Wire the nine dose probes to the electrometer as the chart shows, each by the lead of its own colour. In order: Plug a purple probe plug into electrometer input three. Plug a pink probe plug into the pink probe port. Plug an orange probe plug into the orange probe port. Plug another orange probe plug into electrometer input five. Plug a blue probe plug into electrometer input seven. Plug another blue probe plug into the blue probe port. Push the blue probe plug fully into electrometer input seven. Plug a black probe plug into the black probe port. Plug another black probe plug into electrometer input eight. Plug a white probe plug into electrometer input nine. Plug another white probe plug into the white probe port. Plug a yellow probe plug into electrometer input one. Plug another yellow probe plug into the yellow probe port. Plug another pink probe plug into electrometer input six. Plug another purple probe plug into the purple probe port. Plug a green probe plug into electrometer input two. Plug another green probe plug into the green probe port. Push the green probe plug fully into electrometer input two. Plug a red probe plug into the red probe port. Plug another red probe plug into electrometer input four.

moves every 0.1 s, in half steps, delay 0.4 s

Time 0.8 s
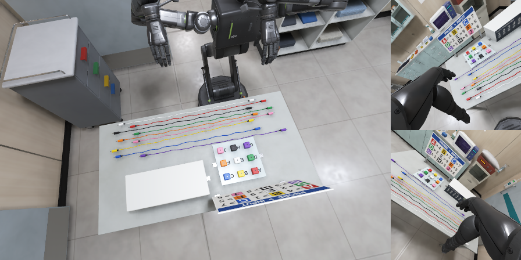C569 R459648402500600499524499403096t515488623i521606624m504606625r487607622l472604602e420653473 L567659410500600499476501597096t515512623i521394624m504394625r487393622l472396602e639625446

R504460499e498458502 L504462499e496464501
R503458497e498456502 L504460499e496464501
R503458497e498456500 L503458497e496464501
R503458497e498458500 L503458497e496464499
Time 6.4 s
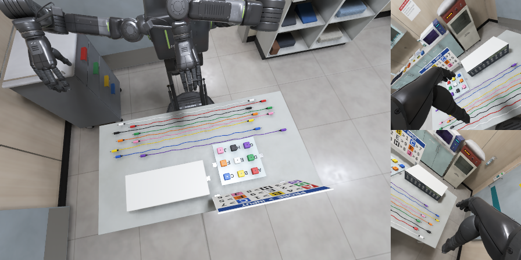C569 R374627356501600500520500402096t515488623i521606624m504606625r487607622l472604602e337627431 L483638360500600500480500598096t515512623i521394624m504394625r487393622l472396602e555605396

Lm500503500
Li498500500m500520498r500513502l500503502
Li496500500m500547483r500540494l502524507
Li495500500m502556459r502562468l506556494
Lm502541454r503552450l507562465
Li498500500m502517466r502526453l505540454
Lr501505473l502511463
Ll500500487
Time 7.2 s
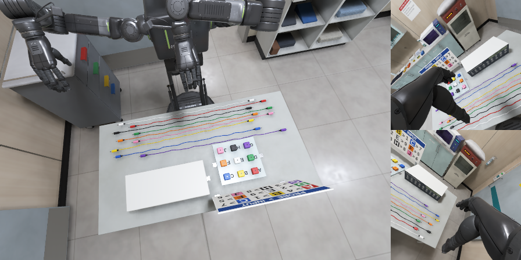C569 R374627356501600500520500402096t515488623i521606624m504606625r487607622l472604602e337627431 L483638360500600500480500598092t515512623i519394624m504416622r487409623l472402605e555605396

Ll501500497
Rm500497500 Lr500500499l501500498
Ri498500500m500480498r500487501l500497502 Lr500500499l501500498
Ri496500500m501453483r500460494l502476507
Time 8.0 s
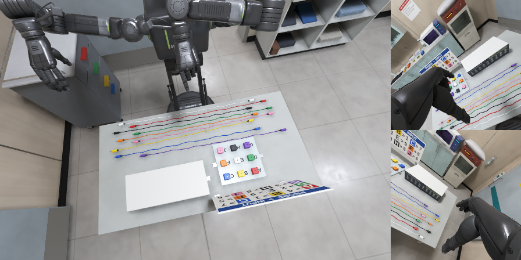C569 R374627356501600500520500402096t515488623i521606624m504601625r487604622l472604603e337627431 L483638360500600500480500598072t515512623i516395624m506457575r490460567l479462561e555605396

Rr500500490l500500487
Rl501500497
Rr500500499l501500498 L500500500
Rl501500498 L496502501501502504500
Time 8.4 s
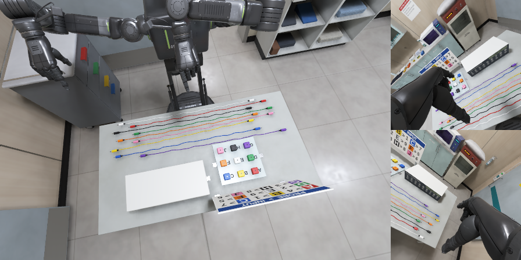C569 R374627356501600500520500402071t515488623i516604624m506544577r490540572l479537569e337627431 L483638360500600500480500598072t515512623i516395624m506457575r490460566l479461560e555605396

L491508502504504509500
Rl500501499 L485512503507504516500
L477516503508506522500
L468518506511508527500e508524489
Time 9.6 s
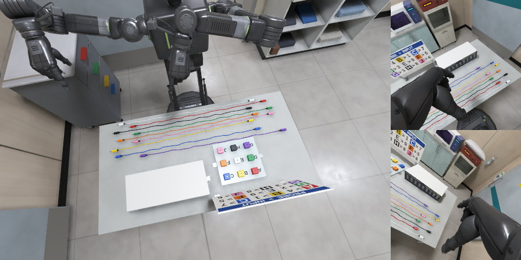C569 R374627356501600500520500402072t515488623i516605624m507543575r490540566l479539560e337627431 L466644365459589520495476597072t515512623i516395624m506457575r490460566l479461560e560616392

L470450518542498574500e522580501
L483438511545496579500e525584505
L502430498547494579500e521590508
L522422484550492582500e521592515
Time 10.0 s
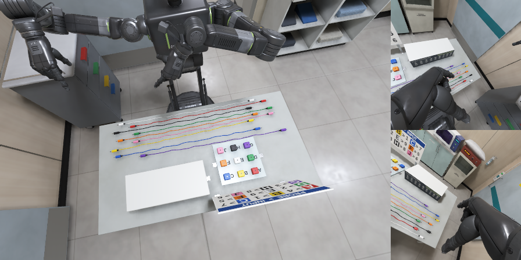C569 R374627356501600500520500402072t515488623i516605624m507543575r490540566l479539560e337628431 L454641370430562536511459591072t515512623i516395624m506457575r490460566l479461560e564630389

L543422470554488583500e522590523
L566428457556486585500e519588528
L590438443558484586500
L612454432558482586500
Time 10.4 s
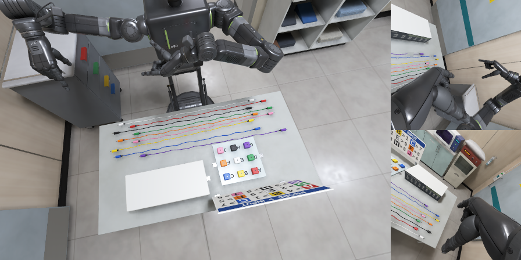C569 R374627356501600500520500402072t515488623i516605624m507543575r490540566l479539560e338628431 L450624372410493543540444573072t515512623i516395624m506457575r490460566l479461560e569647390

L632474426556480585500
L650498419556478585500
L662524420556476585500
L669550427554474585500
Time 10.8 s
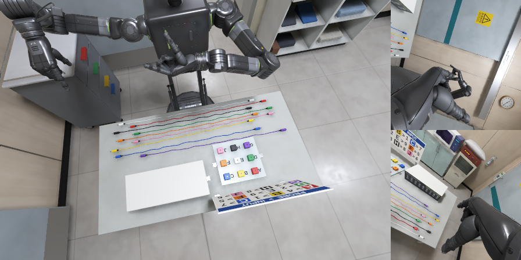C569 R374627356501600500520500402072t515488623i516605624m507543575r490540566l479539560e337628431 L466607361432429517566450556072t515512623i516395624m506457575r490460566l479461560e574666396

L677578437552470582500e508570569
L673598453547468577500e508558569
L672614469545466577500e508550569
L668624488543464577500e504546566
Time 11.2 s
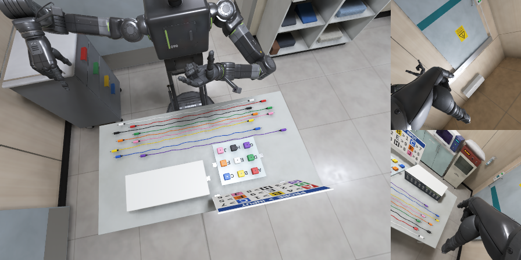C569 R374627356501600500520500402072t515488623i516605624m507543575r490540566l479539560e337628431 L495606344479404479581471552072t515512623i516395624m506457575r490460566l479461560e578683408

L667632504540462580500e502540566
L657632521535462579500e501532562
L643632538531462578500e500526559
L626632551528460573500e501522555
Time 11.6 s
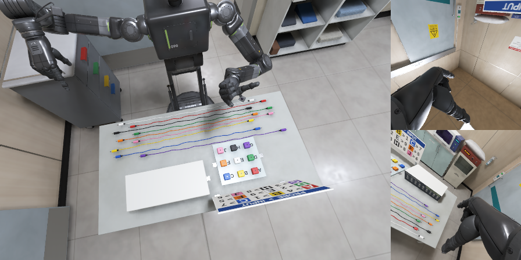C569 R374627356501600500520500402072t515488623i516605624m507543575r490540566l479539560e337628430 L539630332547429447574500567072t515512623i516394624m506457575r490460566l479461560e580696423

L607624563523458566500e500518551
L593618573520458559500e500516549
L574604575518460553500e499512545
L559594578517462546500e500508539
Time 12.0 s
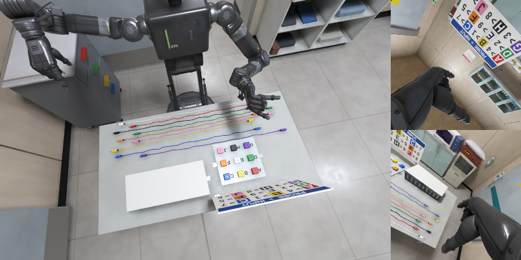C569 R374627356501600500520500402072t515488623i516605624m507543575r490540566l479539560e337628430 L569657336584475452552515584072t515512623i516394624m506457575r490460566l479461560e582703437

L548582575516464540500e499506535
L536570571515466534500e500504531
L528556563513470527500e499502526
L521546556510474522500e499502522
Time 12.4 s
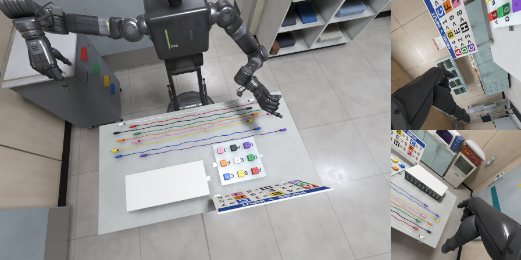C569 R374627356501600500520500402072t515488623i516605624m507543575r490540566l479539560e337628430 L590684352595521479518516597072t515512623i516394624m506457575r490460566l479461560e582706448

L517536546508478518500e500502518
L511526537506484511500e501500513
L507516524505488507500e500500508
L503510513503494505500
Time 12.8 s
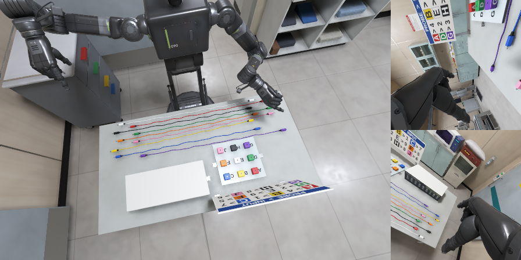C569 R374626356501600500520500402072t515488623i516605624m507543575r490540566l479539560e337628430 L598700369589546505491507599072t515512623i516394624m506457575r490460566l479461560e582706456

hold
hold
L502500498
L502500498
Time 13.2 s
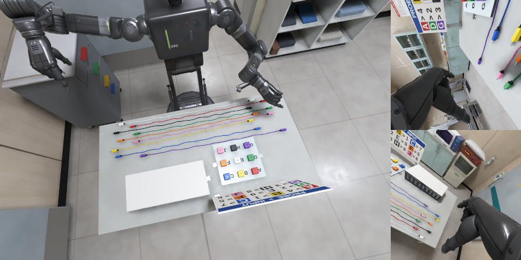C569 R374627356501600500520500402072t515488623i516605624m507543575r490540566l479539560e337628430 L600707378582554518478501598072t515512623i516394624m506457575r490460566l479461560e583706460

hold
hold
hold
L503500496
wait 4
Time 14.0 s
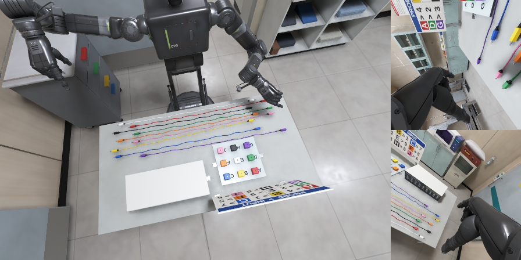C569 R374627356501600500520500402072t515488623i516605624m507543575r490540566l479539560e337628430 L600707378582554519477500597072t515512623i516394624m506457575r490460566l479461560e583706460

Re499512485
Re499520475
R503502495t500503501i500497501e499520477 Lt500497501i500503501
R500512490500502502500t500509501i499492501e498514489 L502502498t500491501i500508501
R499524484501502504500t500511501i499489501e500510492 L502508498t500489501i500511501
R501540474502504509500t500512500i500488500e499518485 L502514500t500488500i500512500
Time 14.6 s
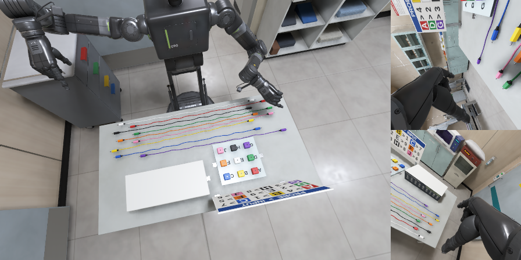C569 R374626357500600500520500402072t515488623i516605624m507543575r490540566l479539560e337629429 L600707378582554519477500597072t515512623i516394624m506457575r490460566l479461560e583706460

R502554464502504511500t500511500i500487500e499530475 L502518500t500489500i500513500
R501568455501506513500t500513500i500487500e499534473 L502522498t499488500i499514500
R502582451501506516500t500514500i500486500e499526484 L500526498t500486500i500514500
R504588450502506519500t500513500i500487500 L500528498t500487500i500513500
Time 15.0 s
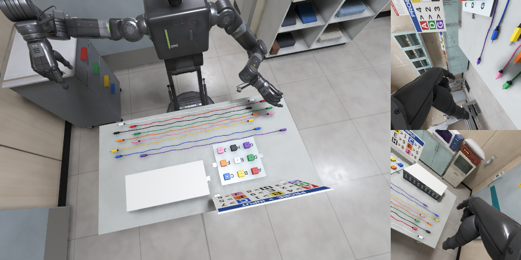C569 R374628355500600500519500402063t515493624i515599625m507543575r490540566l479539560e337632426 L600707378582554519477500597063t515507624i516401625m506457575r490460566l479461560e582706460

R508590453502506519500t500511500i500488500e506548460 L502530498t500489500i500512500
R511592455502504521500t500509500i500489500e512572445 L502532498502498502500t500491500i500511500e496504507
R514592454500504520500t500508500i500496500 L502532498t500492500i500504500e492506507
R518590455499504522500t500504500i500498500 L500528498500500500500t500496500i500501500
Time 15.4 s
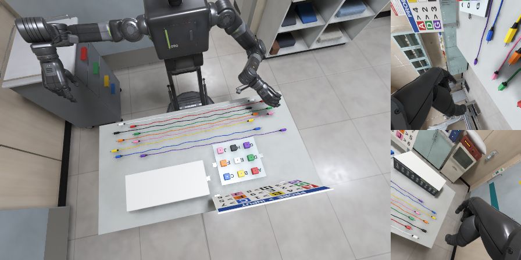C569 R373644346490599502515503401037t515510624i515581625m507543575r490540566l479539560e337638421 L600712378582554519477500597037t515490624i515419625m506457575r490460566l479461560e582707462

R521594459501502525500t500502499i500495499m500500499r500500499l500500499 L502524500t500498499i500505499m500500499r500500499l500500499
R524592462501500525500t500501500i500498500r500501500 L502520500t500499500i499502500r500499500
R528592463499500526500t500502500 L502516500t500499500i500501500r500499500
R534592464498498528500t500507499i501495499m500500498r500500499l500500499 L500510500t501493499i501504499m500500499r500500499l500500499
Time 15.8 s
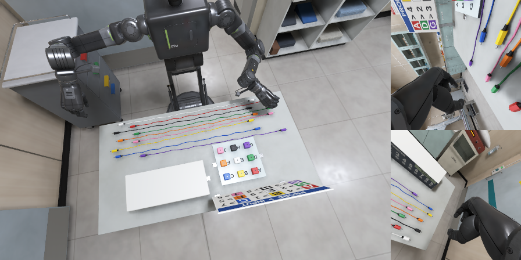C569 R374663336476597504511507401018t515523624i515568625m507543575r490540566l479539560e339650412 L600719378581555520476500597019t515478624i515432625m506457575r490460566l479461560e580708463

R538590465498496528500t500499500i500501500m499500500r500499500l500500501 L502506500t500498500i500501500m500500501r500501500l500500501
R542588466496496530500t500504499i500495499r500500499l501500500 L502504500t500498500i500502500l500500501
R550586468494494529500t500498501i500503501r500500501 Lt500495499i500506499m500500498r500500499l500500499
R558582469491492531500t500504499i500497499r500501500 Lt500499500i500501500m500499500r500499500l501500500
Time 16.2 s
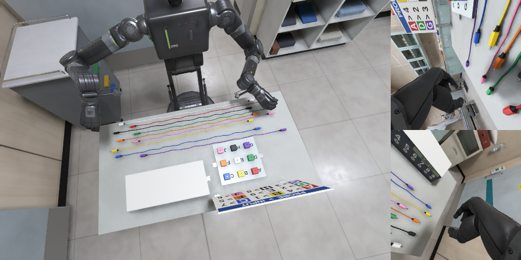C569 R378684328459591505508509401015t515525624i515566625m507543574r490540566l479539559e345664402 L600724378582555520477500597015t515475624i515433625m506457574r490459566l479461559e579709465

R563578472491492531500t501509498i501492498m500500497r500500497l500500498 Lt499501501i499497501r500500501
R568574476490490530500t500499500i499502500m500500501r500500501l500500501 Lt499503501i499495501r500500501
R568562478488488528500r500500501l500500501 Lm500500501
R564550485487488524500 L500498500
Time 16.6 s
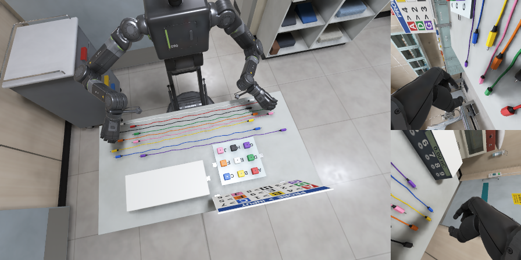C569 R386701321442582502509509401011t515528624i516564625m506543573r490540565l479539559e355677393 L600725378581555520477500597011t515472624i516435625m506457574r490460566l478461560e579710465

R555536489488490520500
R540524494491492514500
R527514498494494509500
R513506499
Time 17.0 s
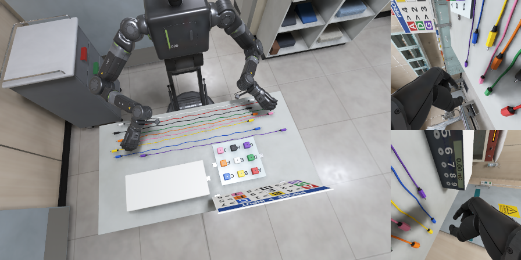C569 R400718314424564491515505401009t515530623i515564625m506543574r490540566l479539559e369689386 L600725378581555520477500597012t515472624i515434625m506456574r490460566l479461560e579710465

hold
hold
hold
hold
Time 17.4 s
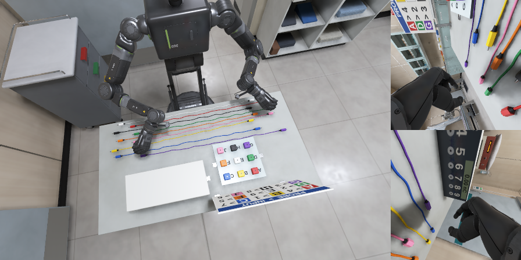C569 R409724312418555483520500402013t515527624i515566625m506543575r490540566l479539560e377694384 L600725378581555520477500597012t515472624i515434625m506456574r490460566l479461560e579710465

hold
R498498502 L498498502
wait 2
R500502500i500501500 L500500500
R503516495 L505516497
R507536487t500505499i500496499m500500499r500500499l500500499 L508536491500502500500
R510558482t500501500i500500501r499500500l500500499 L511558486500504500500
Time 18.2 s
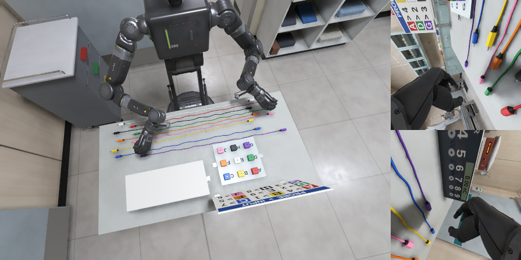C569 R410724312418554482521500402013t515527624i515566625m506543575r490540566l479539560e377695384 L600725378581555520477500597012t515472624i515434625m506456574r490460566l479461560e579710465

R514572481t500501500i500500501r500500499l501500500 L512570484500506500500
R511570486500502500500t501505499i501495499m500500499r500500499l500500499 L509568488
R506558491t500499501i500499500m500500501r500500501l500500501 L506556493500504500500
R501538494t500504499i500494498m500500499r500500499l500500499 L503536496
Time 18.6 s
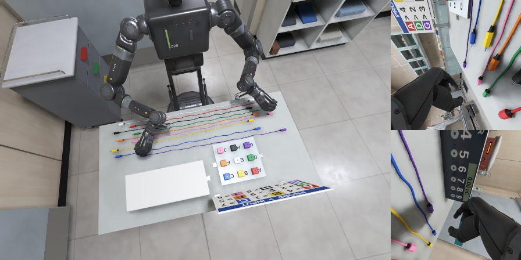C569 R411728311418554482521500402012t515528624i515566625m506543575r490540566l479539560e378696384 L601728377582555519477500597012t515472624i515434625m506456574r490460566l479461560e578710466

R500522498t499498501i499501501m500500501r500500501l500500501 L500522500
R501512496t500503499i500497499 L498512500
R501508496t500499501i500502501 L498506502t500496500i500503500
R501508496t500503501i500497501 L500506500t500494500i500505500
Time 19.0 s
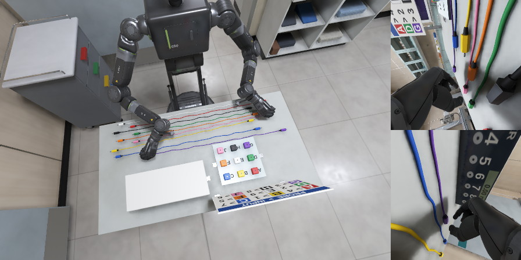C569 R413743308417554484520500402006t516531623i516562625m506543573r490540565l479539559e385701385 L603743374582554517480500598012t515472624i515434625m506456574r490460566l479461560e575712466

R500510500i500498501 L500510500
R500508502t500505500i500495500 L500508500t500495500i500505500
R498506502t500502500i501493500 L500508502t501495500i501505500
Rt501503499i501495499 Lt501495500i501506500
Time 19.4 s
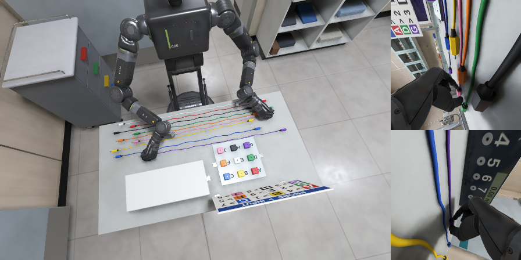C569 R413746307417554483520500402006t515531624i516561625m506543574r490540566l478539560e387702385 L603746374582554516481500598012t515472624i515434625m506456574r490460566l479461560e574713467

R498508500t501508497i502490496m500500498r500500498l501500499 L500508502t501496499i501505499
Rt502515495i503486494m500500497r500500497l501500497 Lt502491497i502510496m500500497r500500498l500500498
R498508502t502516495i503484494 Lt502486495i503515494r500500497l500500497
Rt502514496m500500497r500500497l501500497 Lm500500497l501500497
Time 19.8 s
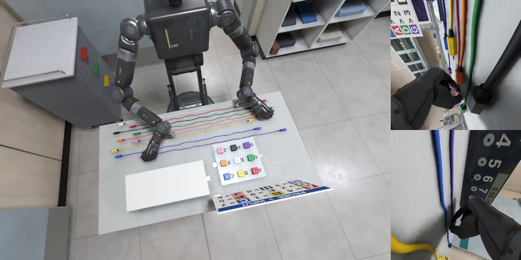C569 R413747306418554483520499402004t514533625i515561627m506543574r490540566l478539560e387702385 L603747374583554516481501598004t514466625i515438626m506456574r490460566l479461560e574713467

Rm500500497r500500497l501501497 Lt502487496i503517495m500500497r500500497l501500497
Rm500500497 Lm500500497r500500497
Rm500500497r500500497l500500498 Lm500500497l500500498
R499506504t502514495i503483494m500500497r500500497l500500498 Lt502486495i503518494m500500497r500500497l500500498
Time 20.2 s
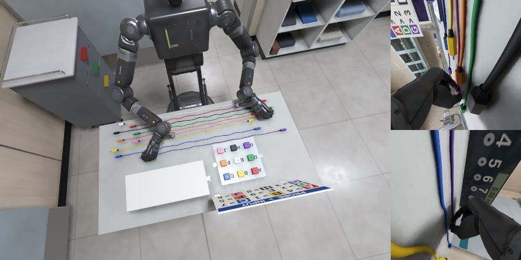C569 R413747306418554482520499402002t515535624i515560626m506543572r490540564l479539558e387702385 L603747374583554516481501598003t515465624i515438626m506456573r490460565l479461559e574713467

R501494504t502515495i503482494m500500497l500500498 L495496503i503518493m500500497l500500498
R505480505502498498500i503482493m500500497r500501498l500501498 L490478500501498504500t502485494m500500497r500499497l500499498
R513464505500490500500t501513496i503484495m500500497r500501498 L483452494498498510500i503518493m500500497l500499498e512494490
R521460508500482500500t499508498i501490497m500500497l500501499 L474432488496498518500t500488496i502511496m500500497
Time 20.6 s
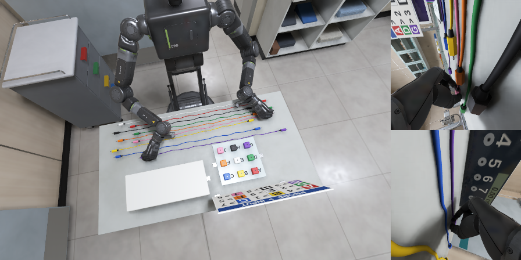C569 R413747306418554482520499402002t515535624i515560626m506544569r490540561l479540555e387702385 L603747374583554516481501598002t515464624i515439626m507456569r490460561l479461555e574713467

R528462514500472500500t499507498i501493498m500501498r500501499l500501499 L463422482492498527500t499492498i501507498r499499499l500499499
R536464516500466500500r499502499e467480503 L452420476491496533500m500499499
R539470516500464500500m500501500 L445424468491496535500r499498499l500499500
R544472515500462500500 L440432463488496536500
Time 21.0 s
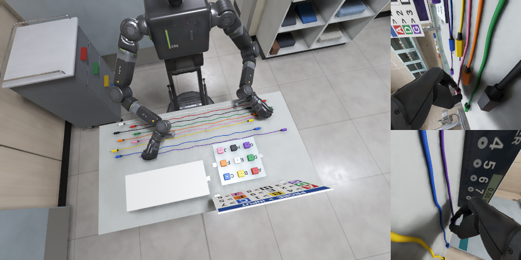C569 R414745307418554482522500402001t516535624i516559625m506544565r490540558l479540552e385702385 L602744374581556516480500598002t516465624i516441625m507456566r490460558l479460553e575713466

R544480513500462500500 L439444461488496536500
R544482513500462500500 L437450458490496537500
R544484513500462500500 L436456454490496537500
R544486513500462500500 L434464453488496536500
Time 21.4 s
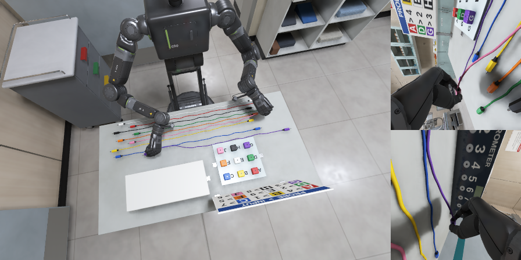C569 R423736309425554462545500411003t516534625i516559626m506545563r490542556l478541551e379698386 L591727368565574514478502597003t515466625i516440625m507455563r490458557l478459552e574713457

R543490511500464500500 L436472454488496536500
R543492509500462498500 L437478452488498536500
R543494509500462498500 L437484450488498536500
R543496507500462500500t499509497i501491497e487478493 L437488450488496536500
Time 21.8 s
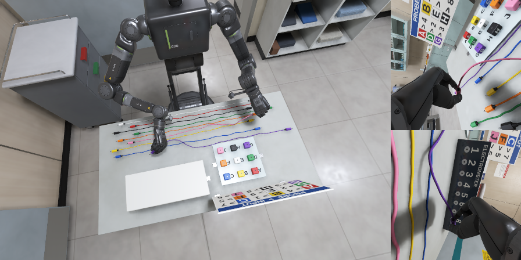C569 R433732311439554442568500427003t516534625i516559626m506545563r490542556l478541551e374695387 L577717359542590509474503597003t515465625i516440625m507455563r490457557l478459552e567716441

R544500505500462500500t499508497i501492497 L437494448488496536500e459498461
R544500503500462500500t499509497i501491497 L438500446488496536500e479494471
R547504502500462500500t499508498i501492498 L438506444488496536500e494492480
R546506497500462500500t500509498 L438512444488496536500t500491497e495494487
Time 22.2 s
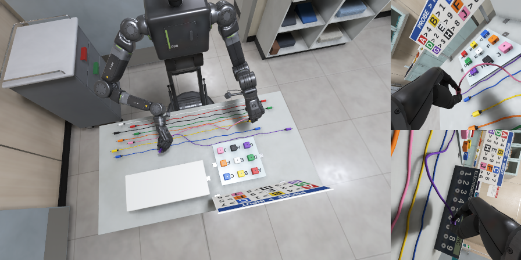C569 R443731313457554428586500449003t516534625i516559626m506545563r490542556l478541551e370692387 L562713348517599501472503596003t515465625i516440625m507455563r490457557l478459552e557716429

R544510493500462500500t501511497i502490497 L438520444488498536500t501489497i502510497e496496491
R542512486500462498500t501512496i502488496 L440528445488498536500t501488496i502512496l500499499e499498496
R539516480502462498500t501514496i503486495 L442538443488496536500t501486495i502514495m500500499e498500500
R534518472502464500500t501515495i502485494m500500499 L448544444489496534500t501485495i502515495e500500502
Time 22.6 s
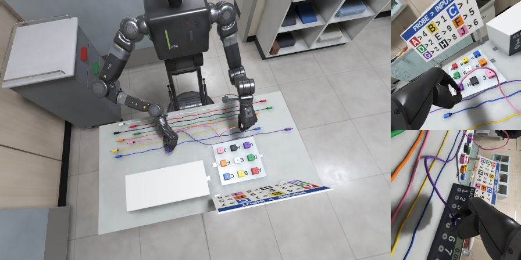C569 R453731313478554418597500475003t515534624i516559626m506545563r490542556l478541551e369688385 L547713336490599494468503595003t515465625i516440625m507455563r490457557l478459552e552715422

R527516469500470500500t501513496i502487495r500501499 L457550454490496530500t501484494i503517494r500499499e499502504
R517514467500476500500t501515495i502486495 L471550465491496525500e505502507
R510508471500486500500t501514495i502487495 L484542480i503516494e505504507
R507502475t500508497i501492497 L493530492497500504500
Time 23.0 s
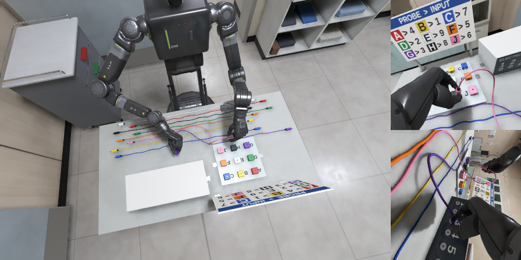C569 R462734310499554416600500499002t515535624i516559626m506545563r490542556l478541551e371684380 L535718325467594487466501594002t515465624i516440625m507455563r490457557l478458551e551714420

R505500487t500507498i501493498 L498516500t501486495i502514495
Rm500500501r500500501 Lt500491497i501509497
Lt500493498i501507498
Lm500500501l501501501
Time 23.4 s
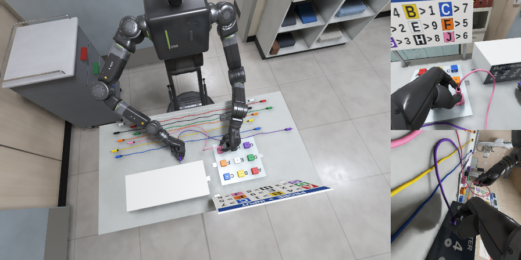C569 R468738302516554418598500520002t515535624i516558625m507545563r490543556l478541551e376678373 L525729314449584481463499593002t515464624i516441625m507455563r490457556l478458551e551715421

Lr500501501
hold
R502498502
L501498504
